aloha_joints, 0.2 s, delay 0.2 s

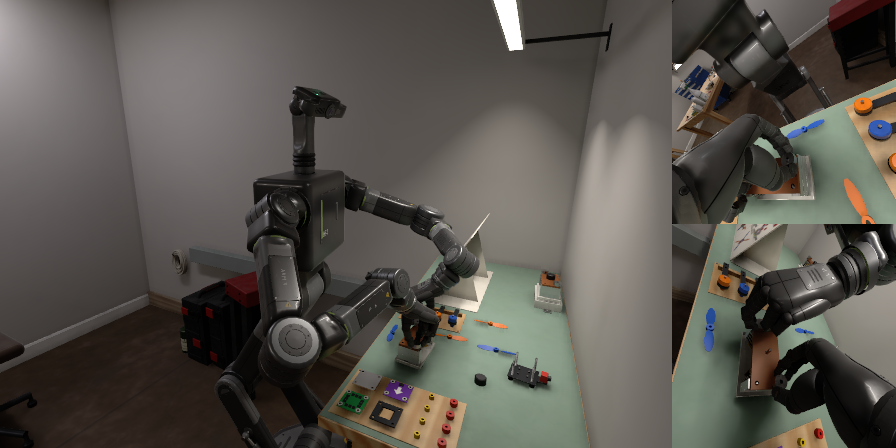R joints 40 48 -63 128 43 -64 22, 344 -88 926, 1 0 -100, 65 76 0, 15, tips 16 31 124, 25 60 125, 5 61 125, -10 43 56, -22 42 51. L joints 71 17 -89 85 108 -93 -104, 330 24 926, 0 0 -100, 99 13 0, 15, tips 18 -29 124, 23 -59 125, 9 -59 126, -10 -43 56, -22 -41 51. Torso joints 380. Base. Camera 437 -945 1463, -34 91 -25, 94 35 0
[1.240, 0.289, -1.550, 1.491, 1.890, -1.629, -1.811, 0.15, 0.018, -0.029, 0.124, 0.023, -0.059, 0.125, 0.009, -0.059, 0.126, -0.010, -0.043, 0.056, -0.022, -0.041, 0.051, 0.692, 0.832, -1.099, 2.235, 0.750, -1.114, 0.386, 0.15, 0.016, 0.031, 0.124, 0.025, 0.060, 0.125, 0.005, 0.061, 0.125, -0.010, 0.043, 0.056, -0.022, 0.042, 0.051, 0.380, 0.000, 0.000, 0.000]

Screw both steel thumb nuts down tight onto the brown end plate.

[1.250, 0.251, -1.564, 1.464, 1.876, -1.697, -1.917, 0.00, 0.012, -0.063, 0.109, 0.020, -0.042, 0.118, 0.005, -0.041, 0.116, -0.010, -0.044, 0.056, -0.021, -0.041, 0.052, 0.693, 0.832, -1.099, 2.235, 0.753, -1.113, 0.383, 0.00, 0.018, 0.063, 0.110, 0.021, 0.044, 0.119, 0.005, 0.047, 0.118, -0.011, 0.044, 0.055, -0.022, 0.042, 0.051, 0.380, 0.000, 0.000, 0.000]
